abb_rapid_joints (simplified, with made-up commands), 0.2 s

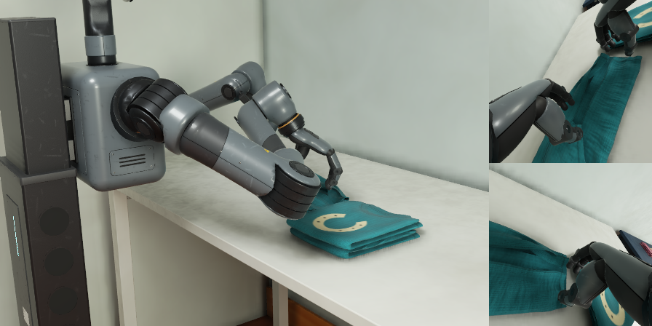R joints 34 53 -43 135 31 -115 98, 486 -181 76, -4 2 -100, 80 -60 -5, 47, tips 17 15 124, 26 78 124, 6 79 125, -15 79 121. L joints 47 41 -42 119 51 -82 29, 539 23 99, -4 5 -100, -76 65 6, 47, tips 17 -15 124, 26 -79 125, 6 -79 124, -15 -79 121. Torso joints 532. Base. Camera -431 -1353 507, 51 82 -25, 85 -53 -3
T_ROB_R: MoveAbsJ [34.1,52.8,-42.9,134.9,30.7,-115.1,98.3], v10, fine, tool0;
T_ROB_R: g_MoveTo 47.1;
T_ROB_R: Set_thumb [16.7,14.9,123.6];
T_ROB_R: Set_index [26.4,78.3,124.4];
T_ROB_R: Set_middle [5.6,78.8,124.7];
T_ROB_R: Set_ring [-15.4,78.6,120.9];
T_ROB_L: MoveAbsJ [46.8,41.3,-42.5,119.2,51.4,-82.4,28.8], v10, fine, tool0;
T_ROB_L: g_MoveTo 47.3;
T_ROB_L: Set_thumb [16.5,-14.9,123.6];
T_ROB_L: Set_index [26.4,-78.6,124.7];
T_ROB_L: Set_middle [5.6,-78.8,124.3];
T_ROB_L: Set_ring [-15.4,-78.7,121.3];
Set_torso [532.5];
Set_base [0.0,0.0,0.0];

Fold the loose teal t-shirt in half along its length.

T_ROB_R: MoveAbsJ [43.9,59.3,-52.8,136.2,40.2,-115.7,115.5], v200, fine, tool0;
T_ROB_R: Set_thumb [16.7,14.7,123.6];
T_ROB_R: Set_index [26.1,78.6,124.4];
T_ROB_R: Set_middle [5.6,78.8,124.6];
T_ROB_R: Set_ring [-15.1,78.9,120.9];
T_ROB_L: MoveAbsJ [50.5,37.9,-43.6,113.7,55.9,-79.4,19.9], v200, fine, tool0;
T_ROB_L: g_MoveTo 47.2;
T_ROB_L: Set_thumb [16.6,-14.6,123.6];
T_ROB_L: Set_index [26.1,-78.8,124.7];
T_ROB_L: Set_middle [5.6,-78.9,124.3];
T_ROB_L: Set_ring [-15.1,-79.0,121.3];
